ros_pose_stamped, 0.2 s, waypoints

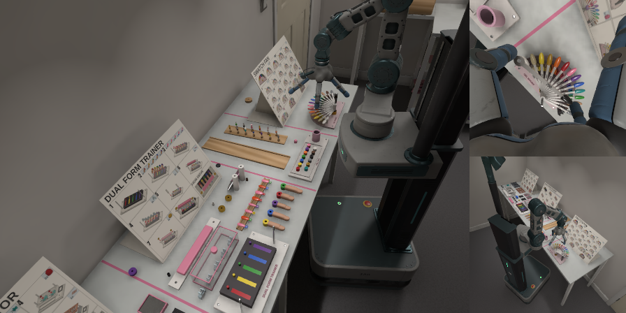R 240 -244 921, 1 0 -100, -15 -99 -1, 132, tips 0 -75 157, 122 0 140, 0 76 157, -122 0 140. Base. Camera 405 1003 1721, 15 -72 -68, -99 -11 -10
pose: {position: {x: 0.2398, y: -0.2438, z: 0.9214}, orientation: {x: -0.997, y: 0.074, z: -0.005, w: 0.003}}
gripper: {position: 0.1315}
thumb: {thumb_x: 0.0000, thumb_y: -0.0746, thumb_z: 0.1571}
index: {index_x: 0.1219, index_y: 0.0000, index_z: 0.1401}
middle: {middle_x: 0.0000, middle_y: 0.0759, middle_z: 0.1572}
ring: {ring_x: -0.1221, ring_y: 0.0000, ring_z: 0.1399}
base: {forward: 0.0000, left: 0.0000, turn_left: 0.000}

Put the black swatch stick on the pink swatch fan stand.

pose: {position: {x: 0.2015, y: -0.2828, z: 0.9178}, orientation: {x: -0.996, y: 0.084, z: -0.002, w: -0.001}}
gripper: {position: 0.1281}
thumb: {thumb_x: 0.0000, thumb_y: -0.0739, thumb_z: 0.1573}
index: {index_x: 0.1219, index_y: 0.0000, index_z: 0.1403}
middle: {middle_x: 0.0000, middle_y: 0.0747, middle_z: 0.1575}
ring: {ring_x: -0.1226, ring_y: 0.0000, ring_z: 0.1396}
